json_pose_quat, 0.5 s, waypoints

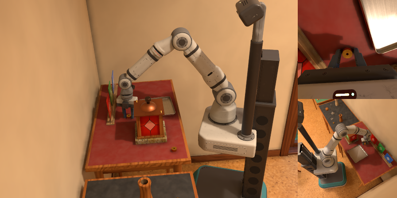R 570 169 14, 1 0 -100, -100 -6 -1, 35. Base. Camera -48 1533 997, 29 -81 -51, -95 -30 -6
{"arm": {"position": [0.570, 0.169, 0.014], "rotation": [0.004, -0.729, 0.685, -0.003], "gripper": 0.035}, "base": [0.000, 0.000, 0.000]}

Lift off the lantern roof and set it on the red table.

{"arm": {"position": [0.570, 0.169, 0.032], "rotation": [0.004, -0.734, 0.680, -0.004], "gripper": 0.042}, "base": [-0.001, 0.000, 0.000]}
